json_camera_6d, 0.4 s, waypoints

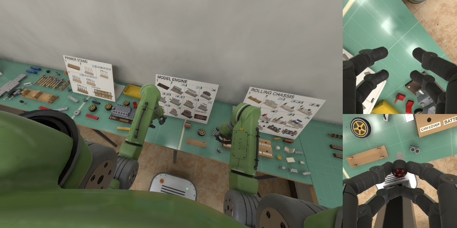R 279 134 681, -1 52 86, 86 43 -26, 13, tips 18 -14 146, 18 15 146, -18 5 142, -18 -5 142. L -89 49 732, 0 53 85, -87 43 -26, 32, tips 19 24 146, 18 -24 146, -18 -24 147, -18 24 146. Base. Camera 843, 0 -52 -85
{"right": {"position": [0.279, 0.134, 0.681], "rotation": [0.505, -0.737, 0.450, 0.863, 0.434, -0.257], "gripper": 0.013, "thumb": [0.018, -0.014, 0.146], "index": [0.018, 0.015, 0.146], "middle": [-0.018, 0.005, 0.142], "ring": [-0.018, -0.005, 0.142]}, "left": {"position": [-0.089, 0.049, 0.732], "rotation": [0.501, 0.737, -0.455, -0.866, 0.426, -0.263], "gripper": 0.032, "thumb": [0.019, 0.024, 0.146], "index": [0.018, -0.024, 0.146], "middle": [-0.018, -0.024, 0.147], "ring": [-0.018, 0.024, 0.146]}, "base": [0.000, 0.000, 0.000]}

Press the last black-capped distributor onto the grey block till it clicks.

{"right": {"position": [0.276, 0.132, 0.682], "rotation": [0.504, -0.737, 0.450, 0.863, 0.433, -0.259], "gripper": 0.000, "thumb": [0.018, 0.006, 0.135], "index": [0.018, -0.016, 0.129], "middle": [-0.018, -0.015, 0.131], "ring": [-0.018, 0.015, 0.131]}, "left": {"position": [-0.091, 0.048, 0.733], "rotation": [0.501, 0.735, -0.457, -0.866, 0.427, -0.262], "gripper": 0.032, "thumb": [0.019, 0.024, 0.146], "index": [0.018, -0.024, 0.147], "middle": [-0.018, -0.024, 0.147], "ring": [-0.018, 0.024, 0.146]}, "base": [0.004, 0.059, 0.000]}
